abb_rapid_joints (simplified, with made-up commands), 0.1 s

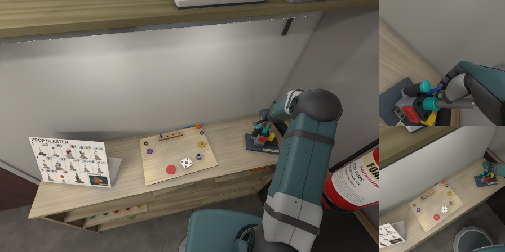R joints 11 52 91 -3 -24, 703 -124 179, 4 -26 -96, 99 15 0, 0, tips 16 36 124, 17 57 125, 6 45 62. Torso joints 781. Base. Head 11 51. Camera 15 187 927, 61 12 -78, 19 -98 0
MoveAbsJ [10.9,51.9,91.0,-2.7,-24.5], v10, fine, tool0;
g_MoveTo 0.0;
Set_thumb [15.6,36.4,123.7];
Set_index [16.6,56.8,124.9];
Set_middle [6.5,44.9,62.3];
Set_torso [780.8];
Set_base [0.0,0.0,0.0];
Set_head [10.8,51.3];

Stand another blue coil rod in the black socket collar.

Set_thumb [16.6,36.4,123.7];
Set_index [16.6,55.8,124.9];
Set_middle [6.5,44.9,62.2];
